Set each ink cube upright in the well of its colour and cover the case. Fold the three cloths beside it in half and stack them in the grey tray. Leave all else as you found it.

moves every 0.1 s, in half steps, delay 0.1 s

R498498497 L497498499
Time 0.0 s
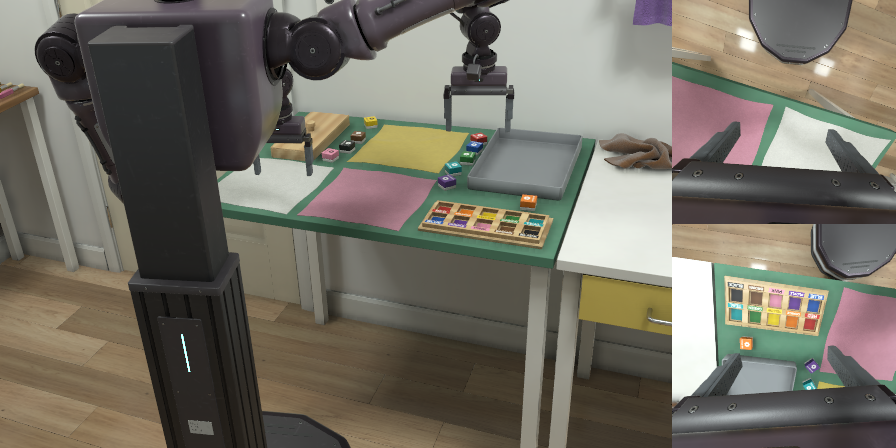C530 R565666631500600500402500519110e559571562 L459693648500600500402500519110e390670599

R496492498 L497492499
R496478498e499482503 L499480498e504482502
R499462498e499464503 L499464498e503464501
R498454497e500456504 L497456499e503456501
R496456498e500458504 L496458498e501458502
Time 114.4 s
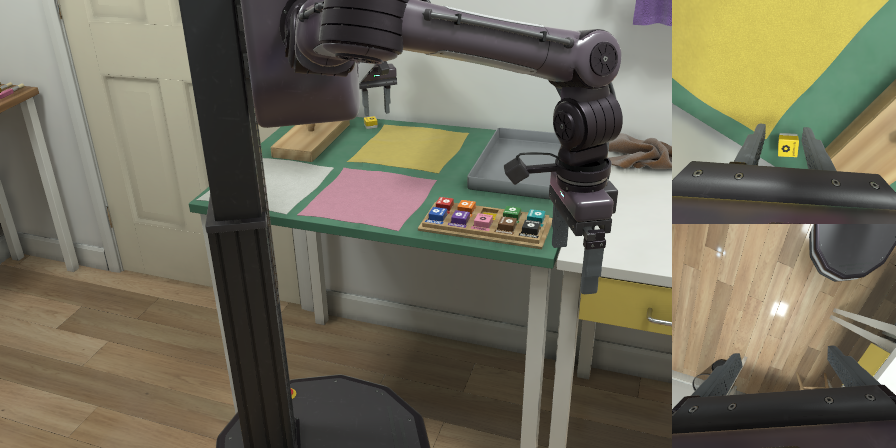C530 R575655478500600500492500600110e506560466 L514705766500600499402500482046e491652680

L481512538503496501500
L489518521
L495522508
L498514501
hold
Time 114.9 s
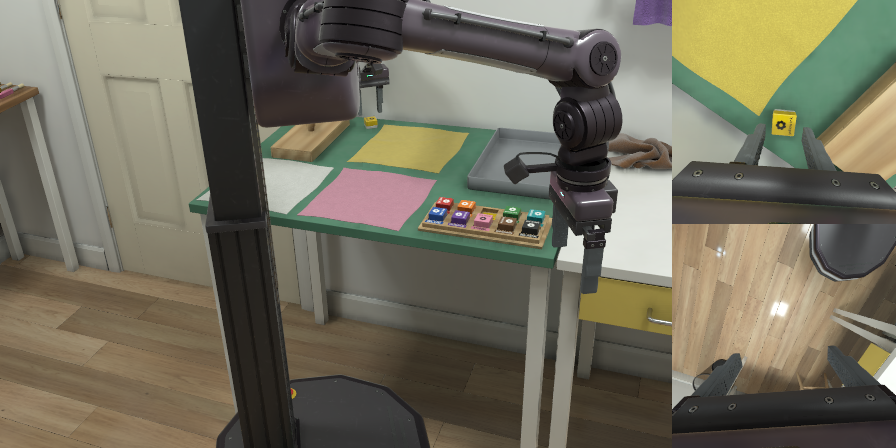C530 R575655478500600500492500600110e506560466 L511709773500600500402500479046e492650685

hold
L497500499
hold
L497504499
L499512498
L499520498
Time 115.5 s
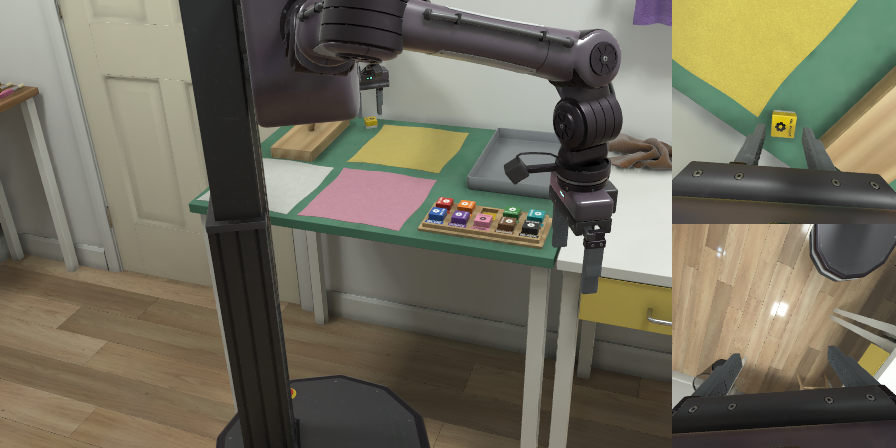C530 R575655478500600500492500600110e506560466 L511711773500600500402500479046e492650685

L500524500
L500522500
L499516498
L499508498
hold
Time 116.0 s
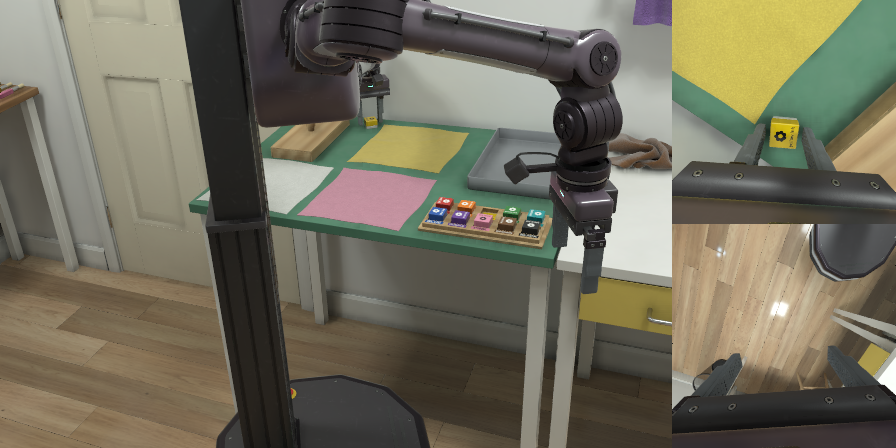C530 R575655478500600500492500600110e506560466 L511716773500600500402500479046e493649685

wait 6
L499500498500500500495
hold
hold
hold
L497498499499500498495
hold
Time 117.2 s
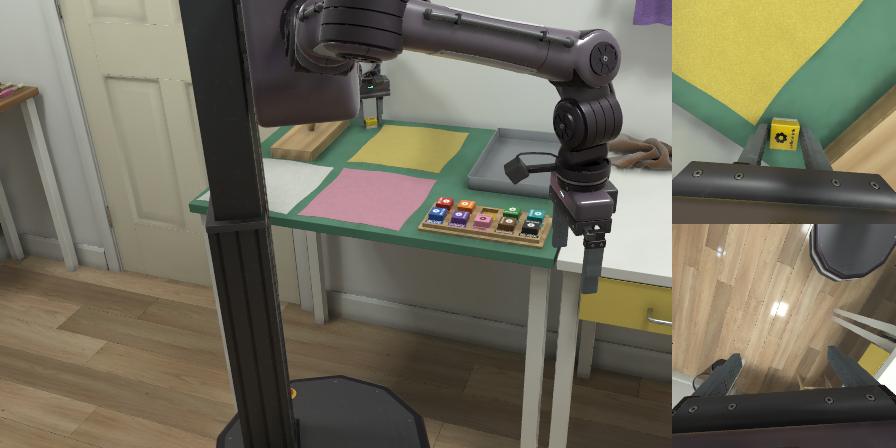C530 R575655478500600500492500600110e506560466 L511716772500600500402500479038e493649685

L500498500500500500495
hold
L498498501500500500495
hold
L499498498500500500495
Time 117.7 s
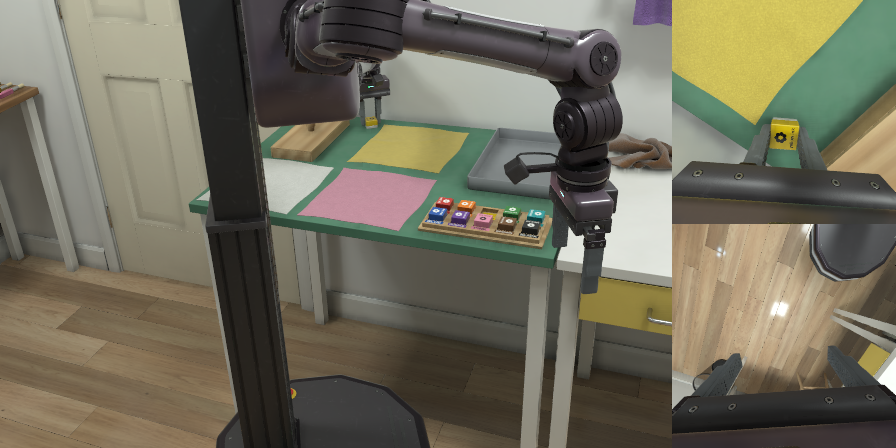C530 R575655478500600500492500600110e506560466 L511716773500600500402500479033e493649685

L499500498
hold
hold
L497490499
L497480499
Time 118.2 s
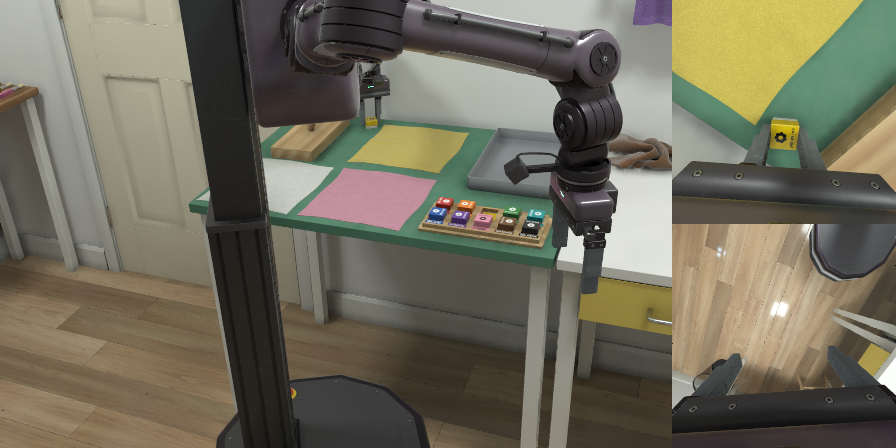C530 R575655478500600500492500600110e506560466 L511716773500600500402500479032e493649685

L497472499
L499466498
L501460494
L503460486500502500500
L511474465500504500500
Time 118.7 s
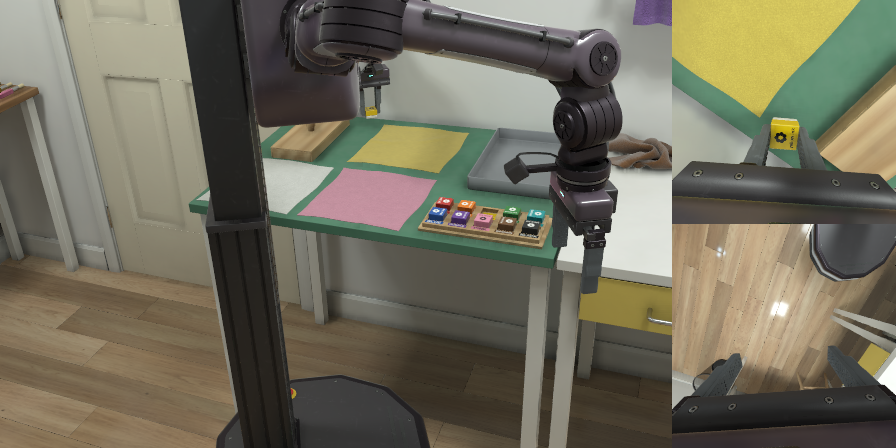C530 R575655478500600500492500600110e506560466 L512706771500600500402500480032e492651683

L520488442500506500500
L527496426500508500500
L532498419500510500500
L532498416499510498500
L533500418497510499500
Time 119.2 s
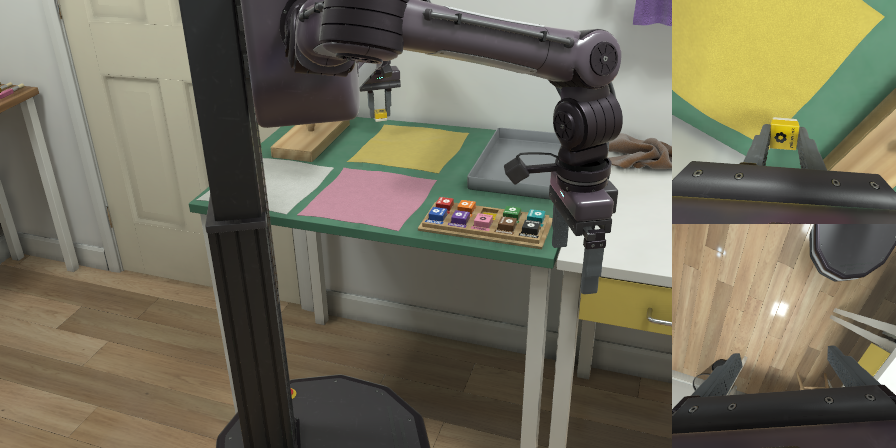C530 R575655478500600500492500600110e506560466 L520704752500600501401500488032e488658667

L532500419498510501500
L532500419500510500500
L531500417499510498500
L532500416499510498500
L533500418500510500500
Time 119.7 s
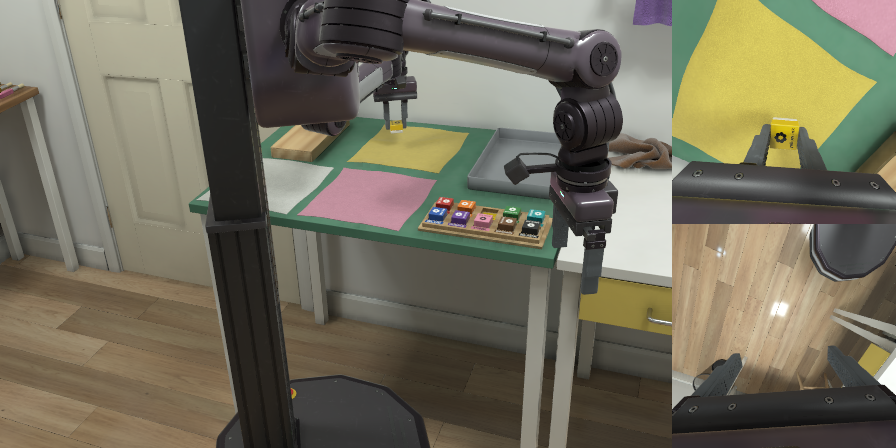C530 R575655478500600500492500600110e506560466 L528704731500600500400500496032e483660656

L532500419498510501500
L532502419497510499500
L532502419499510498500
L532500419500510500500
L532498419500510500500
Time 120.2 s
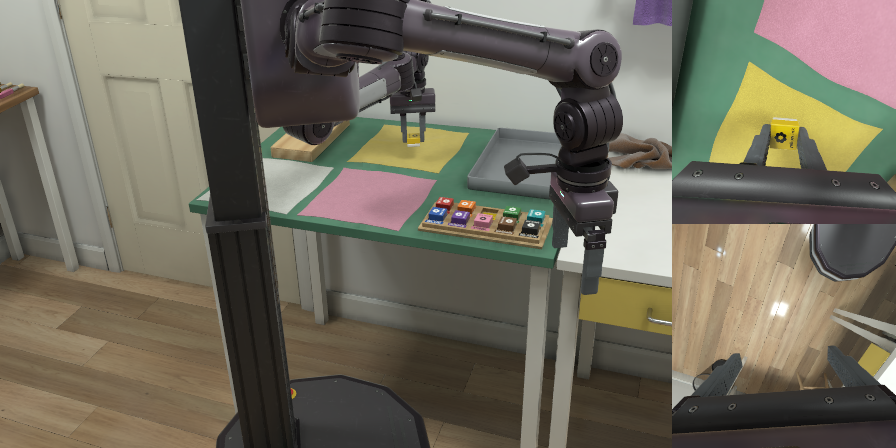C530 R575655478500600500492500600110e506560466 L539705706500600501400500507032e473660645

L532500419497510499500
L533500420497510499500
L533500420500510500500
L532500419500512500500
L532500419499512498500
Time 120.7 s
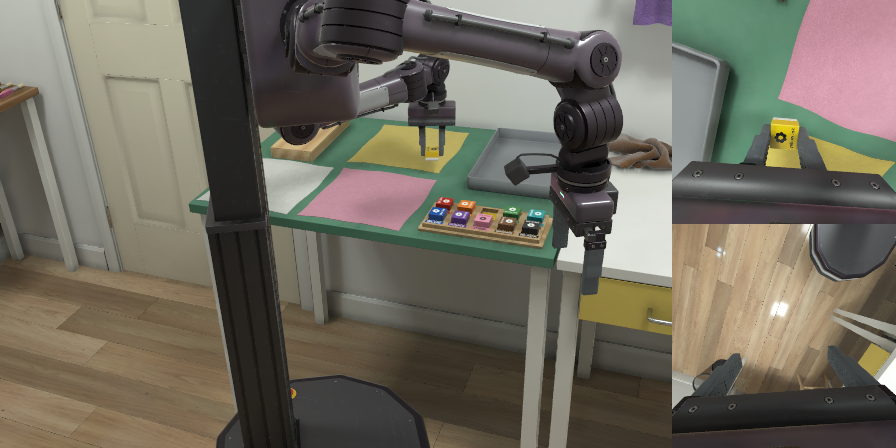C530 R575655478500600500492500600110e506560466 L548705683500600501401499517032e467659646

L533500420499510498500
L533500420498510501500
L532500419498510501500
L532498419499510498500
L532498419499510498500
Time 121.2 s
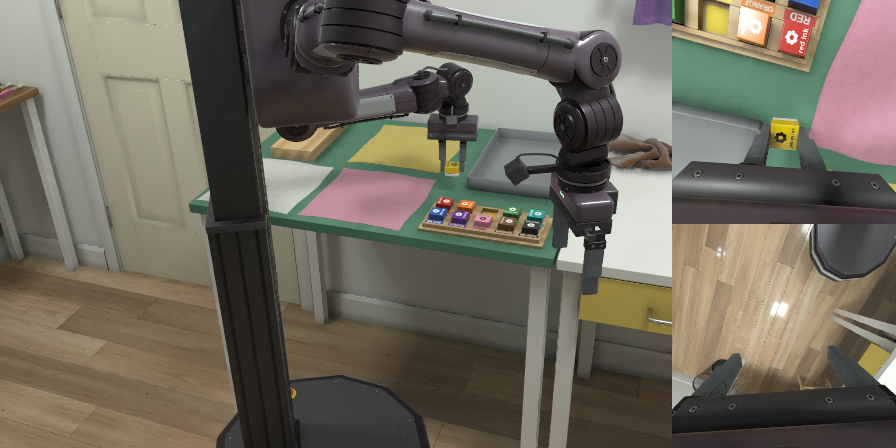C530 R575655478500600500492500600110e506560466 L557705662499600501403499526032e468659650

L533500418499510498500
L534500419499510498500
L531498421497510499500
L530498424498510501500
L526500432500508500500
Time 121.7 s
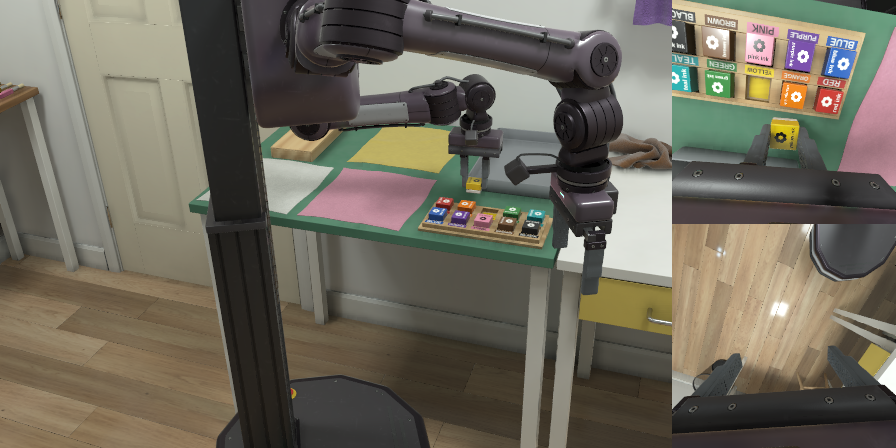C530 R575655478500600500492500600110e506560466 L567705637500600500407499536032e480660653

L522502444499506498500
L516510462499504498500
L508518476499504498500
L503520489
L499520498
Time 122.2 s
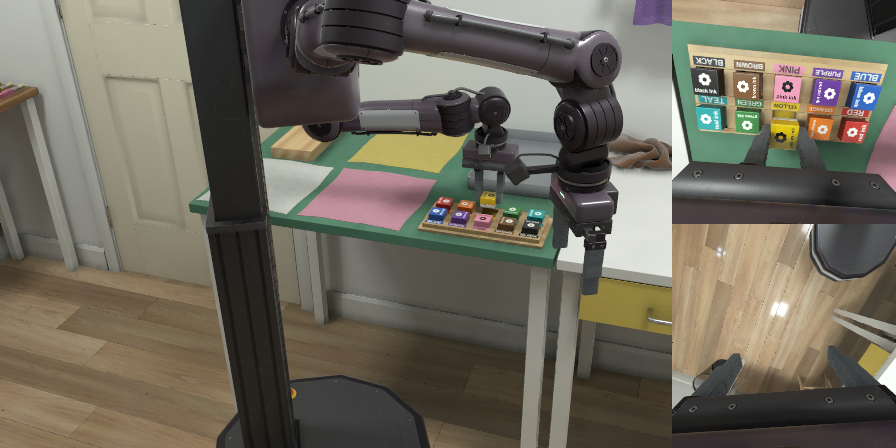C530 R575655478500600500492500600110e506560466 L572708627501600500408500540032e485661650

hold
hold
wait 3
L498500504
hold
hold
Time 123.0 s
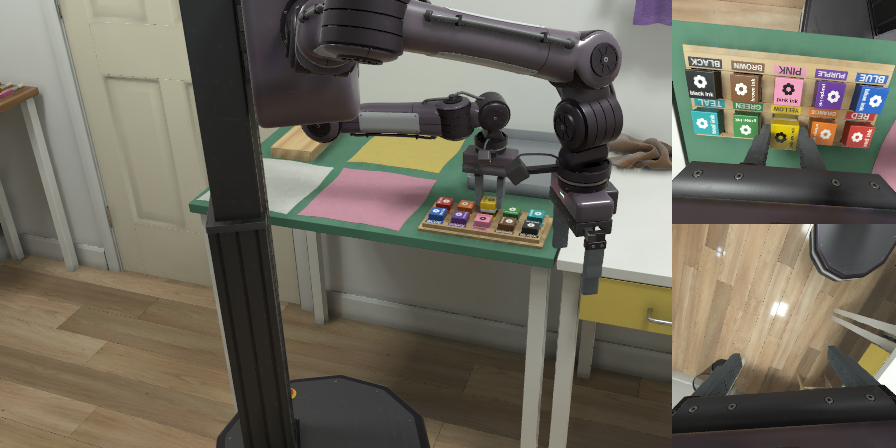C530 R575655478500600500492500600110e506560466 L572710628501600500408500540032e484661650

hold
L498502501499500503500
L498504501
L499506503
L498506504
L497506502
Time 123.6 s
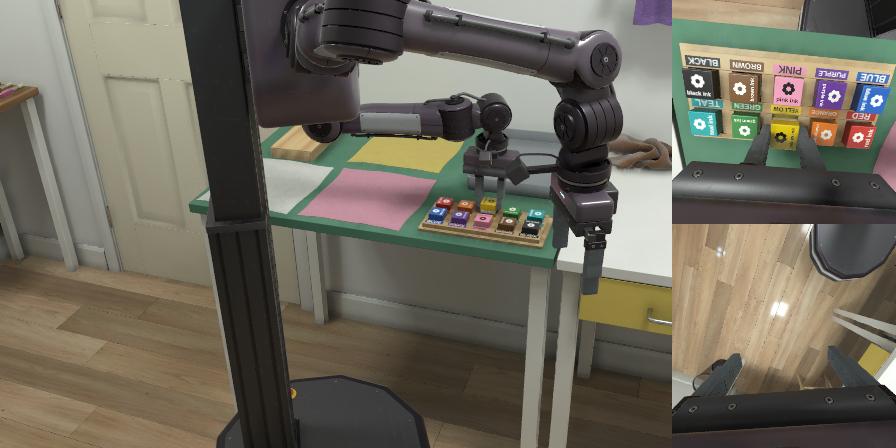C530 R575655478500600500492500600110e506560466 L572711628499600500408499540032e485661649

L496506500
L498508501
L498508501
L498506501
L498504501
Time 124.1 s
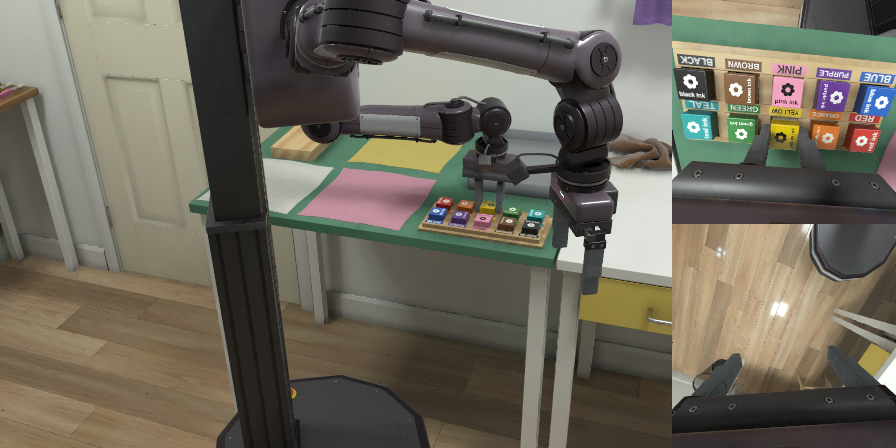C530 R575655478500600500492500600110e506560466 L571713628499600500408499540032e484661648

L498502501
hold
hold
L498500501500500500510
L498500501500500500507
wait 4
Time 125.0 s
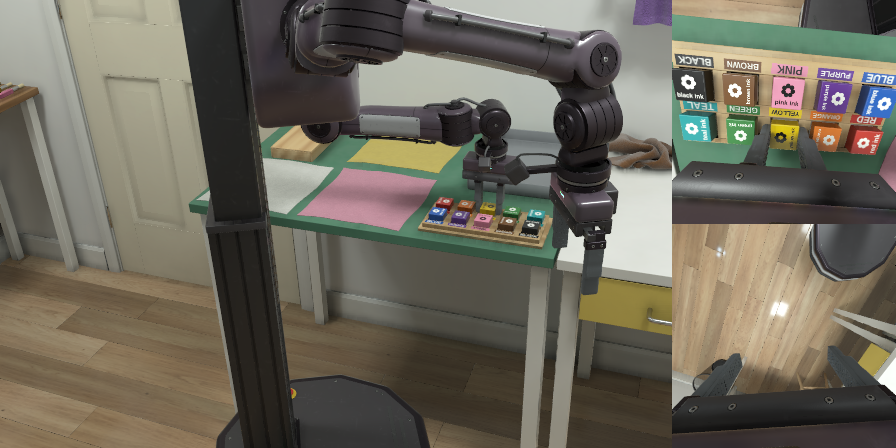C530 R575655478500600500492500600110e506560466 L571714628499600500408499540032e484661648

hold
hold
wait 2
L498490501
L498480501
L499472503
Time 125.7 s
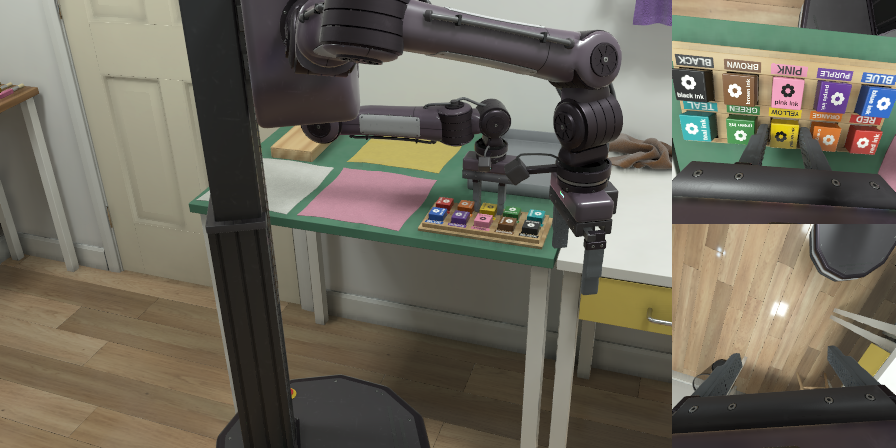C530 R575655478500600500492500600110e506560466 L571713628499600500408499540039e484661649

L498468504
L494464509499498498500
L487464517499494498500
L477474538500488500500
L465484557500482500500
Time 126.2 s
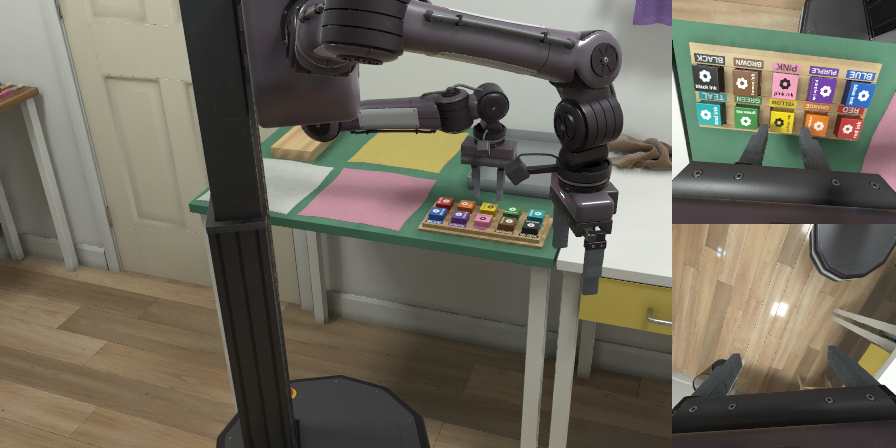C530 R575655478500600500492500600110e506560466 L570704630500600500407500537039e482660652

L456492570500476500500
L451494576500474500500
L449494577500474500500
L452492577500474500500
L454492576501474502500
